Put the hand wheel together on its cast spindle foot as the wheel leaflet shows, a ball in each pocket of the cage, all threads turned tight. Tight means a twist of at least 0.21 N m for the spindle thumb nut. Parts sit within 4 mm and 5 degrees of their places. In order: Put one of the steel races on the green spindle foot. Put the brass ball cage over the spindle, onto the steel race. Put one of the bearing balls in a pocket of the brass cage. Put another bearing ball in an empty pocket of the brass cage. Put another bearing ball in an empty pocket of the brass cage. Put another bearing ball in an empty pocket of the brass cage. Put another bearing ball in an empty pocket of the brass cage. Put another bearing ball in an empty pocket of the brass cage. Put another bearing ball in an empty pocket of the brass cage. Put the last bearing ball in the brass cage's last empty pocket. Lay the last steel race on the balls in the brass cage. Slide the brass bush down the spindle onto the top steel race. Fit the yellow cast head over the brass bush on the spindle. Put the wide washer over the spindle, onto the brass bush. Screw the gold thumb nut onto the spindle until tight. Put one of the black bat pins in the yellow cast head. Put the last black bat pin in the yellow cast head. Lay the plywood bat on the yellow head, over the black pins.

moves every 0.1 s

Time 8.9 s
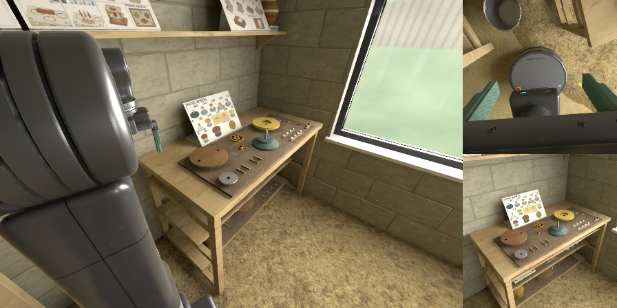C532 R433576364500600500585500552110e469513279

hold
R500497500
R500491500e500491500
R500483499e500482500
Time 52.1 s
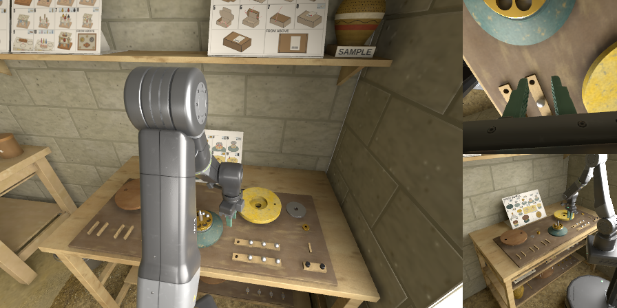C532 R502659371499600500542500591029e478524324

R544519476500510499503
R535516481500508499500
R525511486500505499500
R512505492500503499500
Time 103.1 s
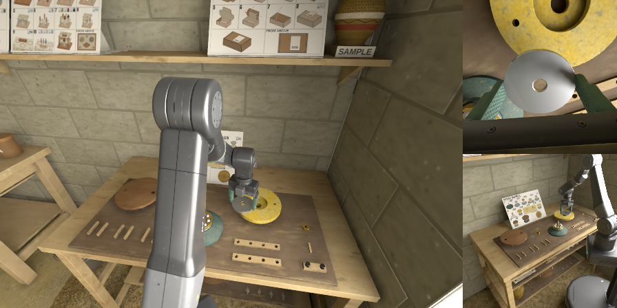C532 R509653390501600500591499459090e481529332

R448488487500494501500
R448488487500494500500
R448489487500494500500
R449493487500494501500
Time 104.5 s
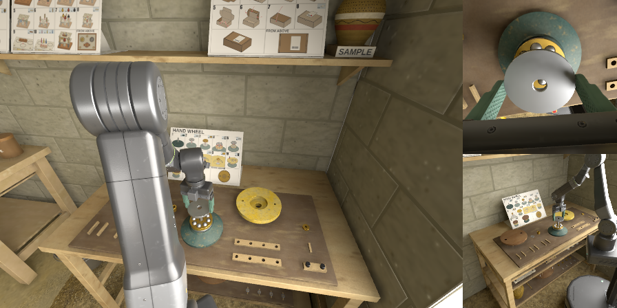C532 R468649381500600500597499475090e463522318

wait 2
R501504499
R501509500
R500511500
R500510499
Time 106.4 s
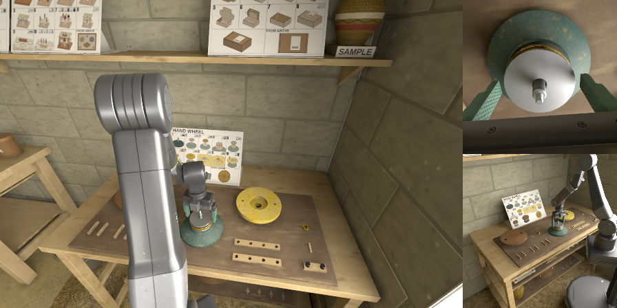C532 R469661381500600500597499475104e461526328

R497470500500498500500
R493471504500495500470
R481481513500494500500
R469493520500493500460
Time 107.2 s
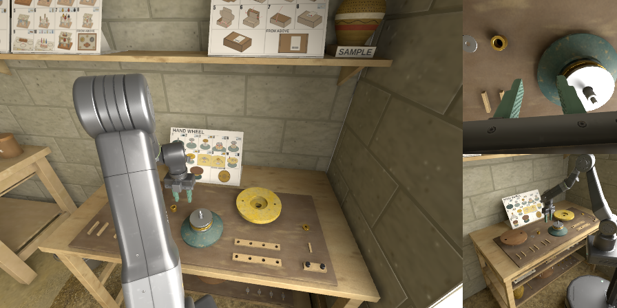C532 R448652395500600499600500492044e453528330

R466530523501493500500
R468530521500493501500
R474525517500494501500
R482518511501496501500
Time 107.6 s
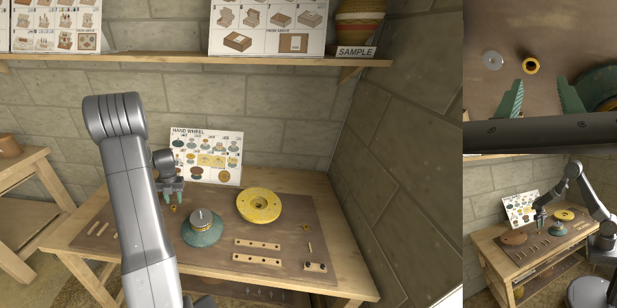C532 R434665404500600499600500503044e443539341

R491508505
R498502501
hold
hold
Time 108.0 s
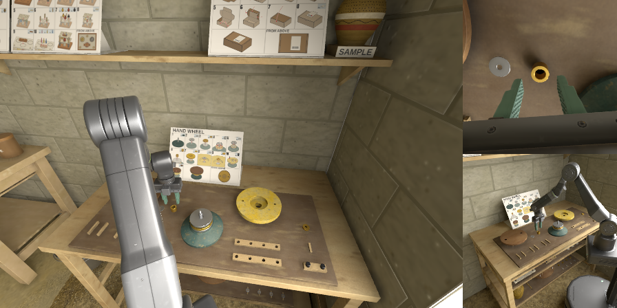C532 R432667406500600500600500504044e442541343

R500507499500499500500
R500515499
R500520500
R501520499
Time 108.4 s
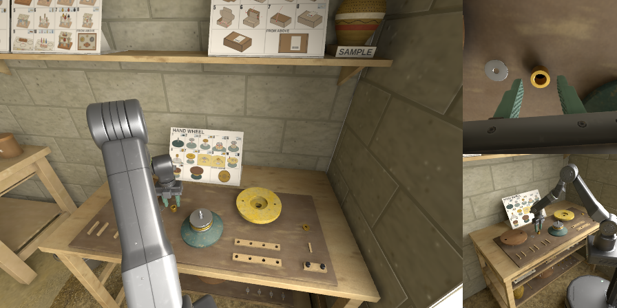C532 R432673406500600500600500505044e440544346

R501516499
R500511499
R500505500
R500501499
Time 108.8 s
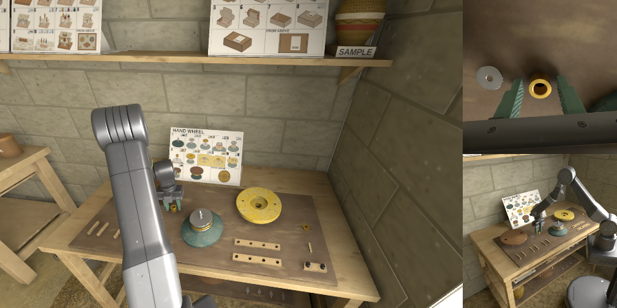C532 R432678406500600500600500505044e439547349

hold
R500499499500500500475
hold
hold
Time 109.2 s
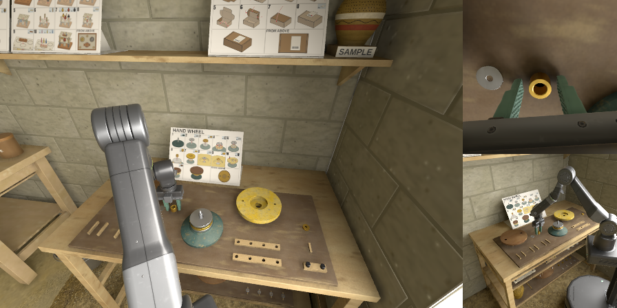C532 R432678406500600500600500505042e439547349

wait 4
R500499499500500500492
hold
hold
R504489497
R509478494500501500500
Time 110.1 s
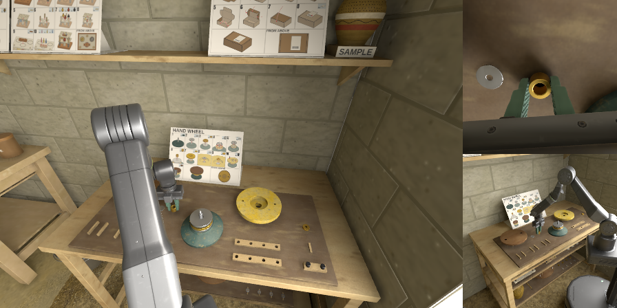C532 R432677405500600500600500505027e440546348

R519470486501503500500
R529468479500505500500
R534466476500505500500
R536466476500505499500
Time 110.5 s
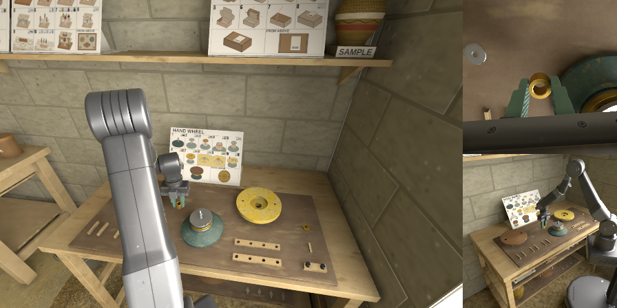C532 R443663398499600501600501499027e448534337

R535466475500505499500
R535467475499506500500
R536473475499505500500
R535480476500504500500
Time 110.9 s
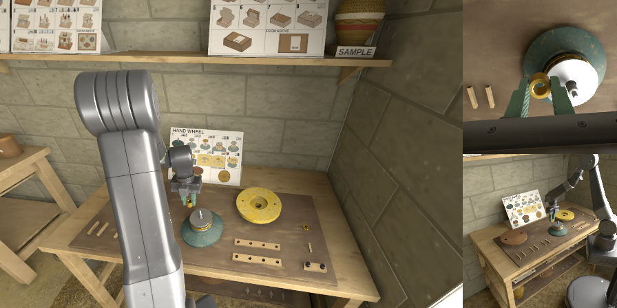C532 R459650388499600500600501491027e459524324

R529489479500504499500
R522496483500503499500
R512500491
R504500497
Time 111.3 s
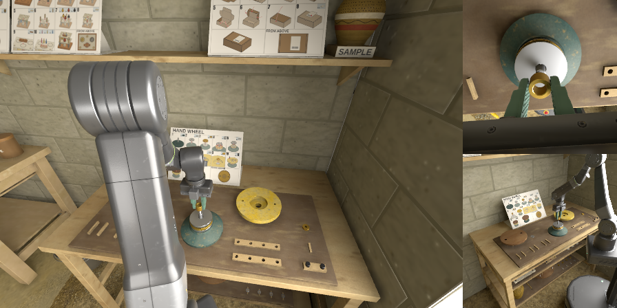C532 R468647381500600501599500487027e463521318

hold
hold
R499505499
R499511499
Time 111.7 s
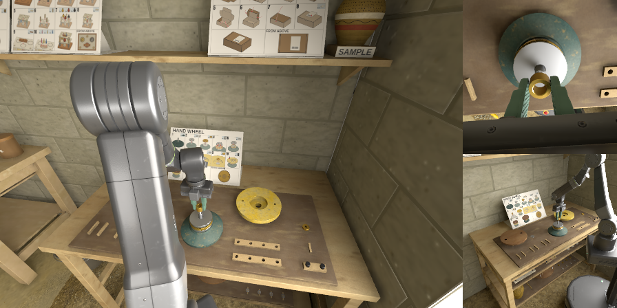C532 R468649381500600500599500487027e463522318

R499514499
R500513499
R500514499
R500515499
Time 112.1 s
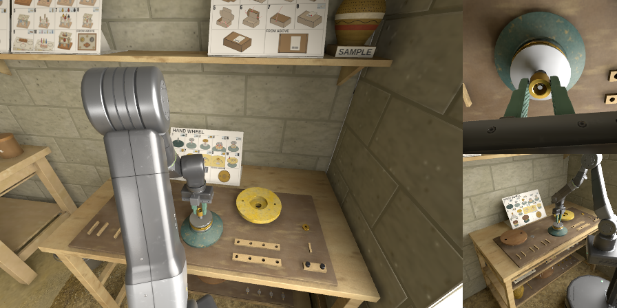C532 R468656381500600500599500487027e462524323

R500513499
R500511499500500500511
R500506499
hold
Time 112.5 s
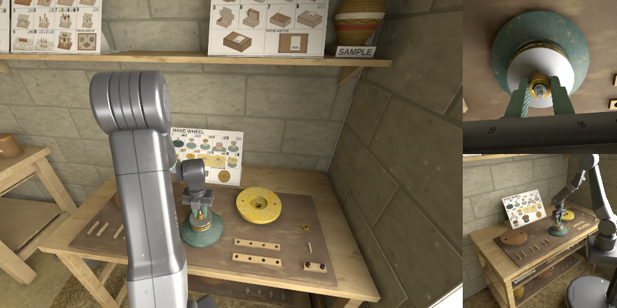C532 R468660381500600500599500487027e461526327

hold
hold
hold
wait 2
R500489499
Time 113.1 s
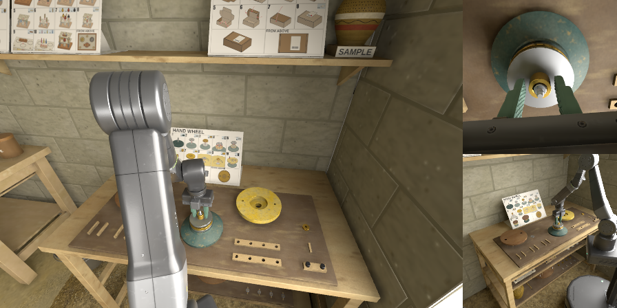C532 R468659381500600500599500487038e461526327

R500479499500500500503
R503473500
R508475503500500500505
R520483509
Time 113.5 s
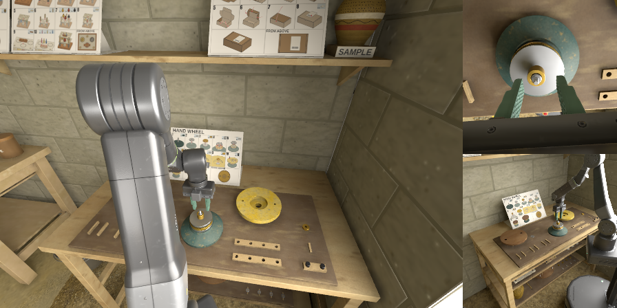C532 R471649382500600500599500487043e464522320

R532494513
R541502517
R545505519500500500505
R546508520
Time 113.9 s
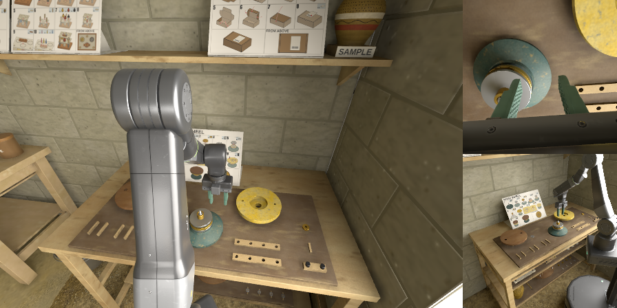C532 R489650390499600500599501487048e470525326

R545511519
R544512519
R544512519
R545512519
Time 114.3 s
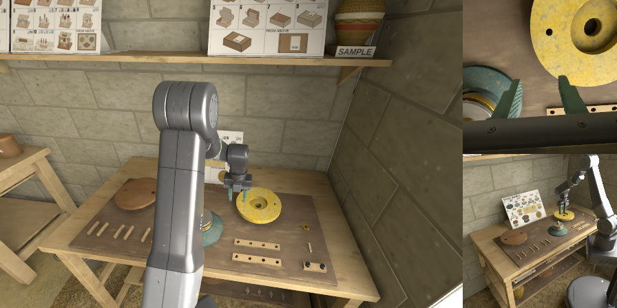C532 R509655399499600500599501487048e480531337

R545511519500500499503
R544511518
R541511517
R532509514
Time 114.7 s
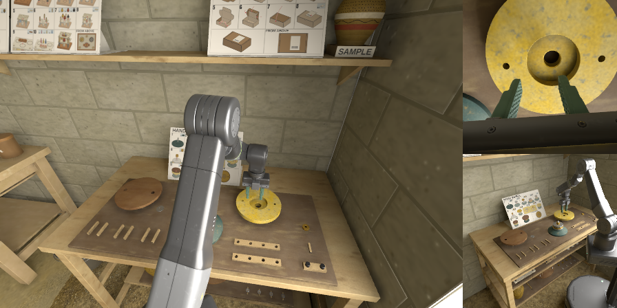C532 R527660407500600499599500487051e490540346

R522505510
R511502504
hold
hold
hold
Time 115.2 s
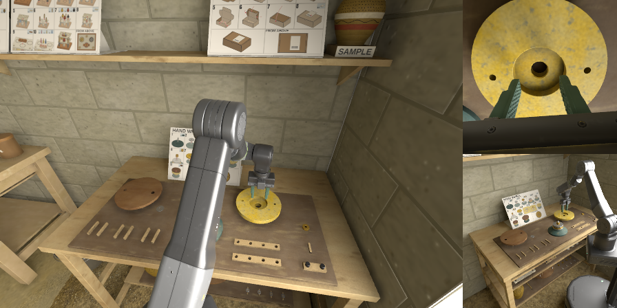C532 R531662409500600500599500487051e494544348

hold
hold
R499506499
R499514499500501500500
R499520498
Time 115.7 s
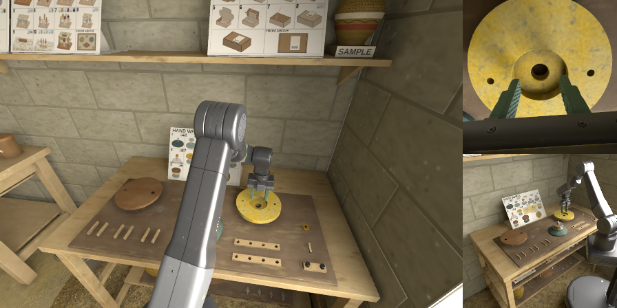C532 R531666409500600500599500486051e494545350

R499520498
R499518499
R500515499501500500524
R500509499
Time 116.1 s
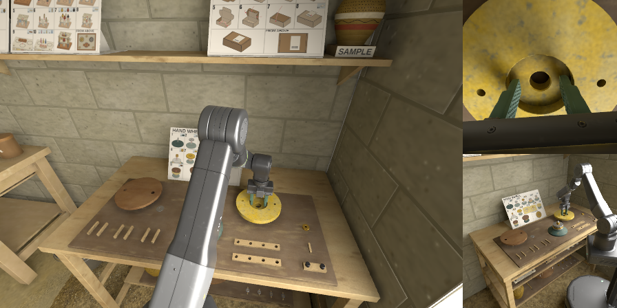C532 R531673409500600500599500486051e495549353

R500504499500500500500
hold
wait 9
R499497499
R499493499
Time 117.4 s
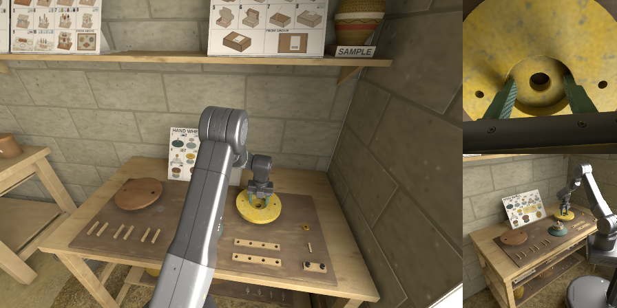C532 R531674409500600500599500486062e496549354

R497484498
R494473496
R484464493
R473463488
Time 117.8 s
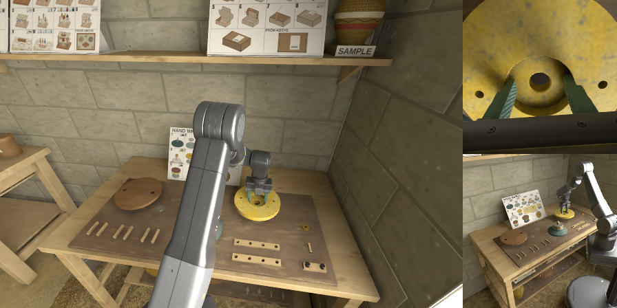C533 R528666407500600500599500486062e492544349

R466465485
R466467484
R466468484
R465469484
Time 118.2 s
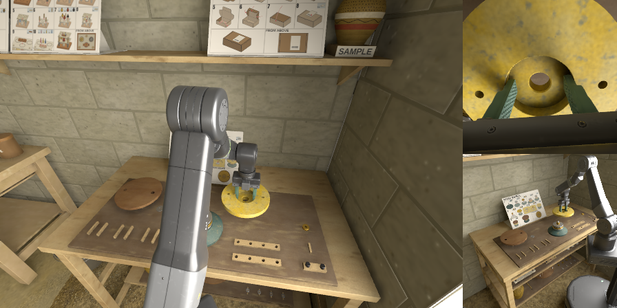C532 R513654401500600500599500486062e483533338

R464469484
R463470483
R462475482
R460481482
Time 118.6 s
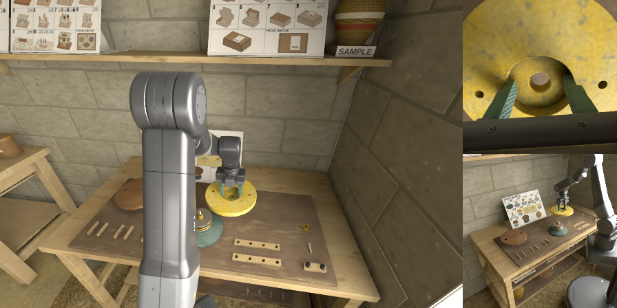C532 R497644394500600500599500486062e475525327

R458487481
R458491481
R458494480
R459495481
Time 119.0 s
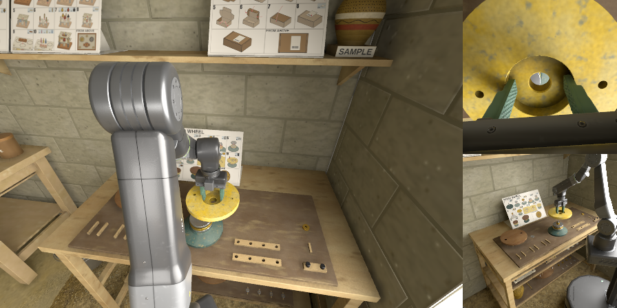C532 R479642386500600500599500486062e467521318

R467498484
R477501489
R488505494
R496507498
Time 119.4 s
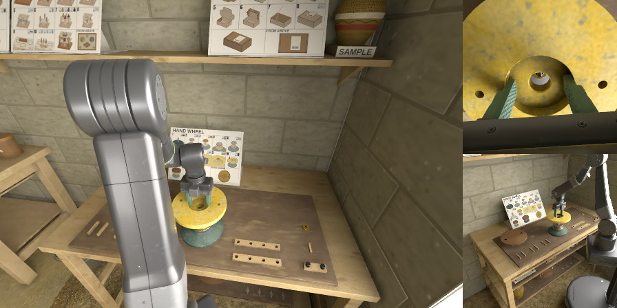C532 R469645381500600500599500486062e464521316

R499503499
hold
hold
hold
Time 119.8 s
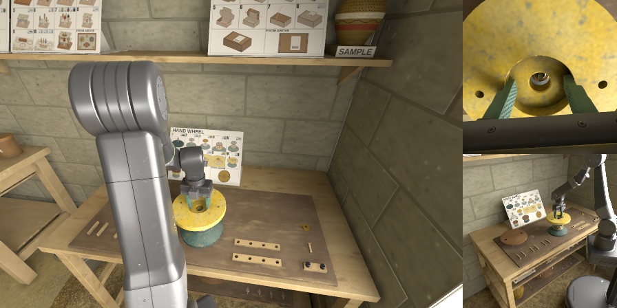C532 R468647381500600500599500486062e463521317

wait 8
R501497498
R501500498
R501501498
R500500498
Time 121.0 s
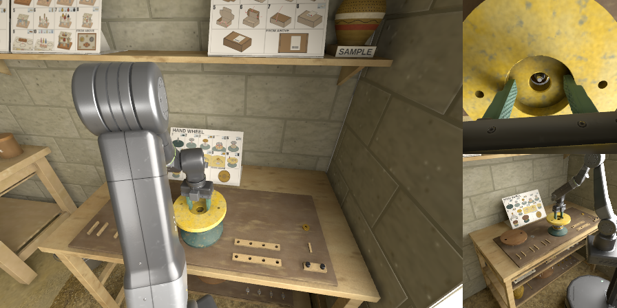C532 R469649381500600500599500486062e463522319

R500500498
R500501499
R500503499
R499505499
